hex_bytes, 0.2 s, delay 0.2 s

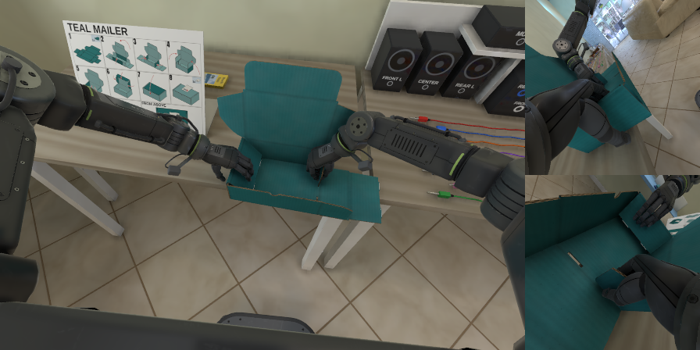R 162 581 395, 14 99 0, -99 14 6, 0, tips 15 33 104, 18 44 105, 3 42 103, -10 39 101, -21 41 91. L -74 556 375, 27 96 -4, -96 27 11, 64, tips 13 -1 104, 18 -78 106, 3 -78 105, -11 -79 102, -23 -76 91. Base. Head 5 55. Camera 1397, 0 82 57, 100 0 0

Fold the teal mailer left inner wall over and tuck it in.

800800800800800800FFF8008008008008008008008008008008008008008008007E37E68157968258374E08017888018008008008067F07F87FA86F7FF80584980C800800800800800
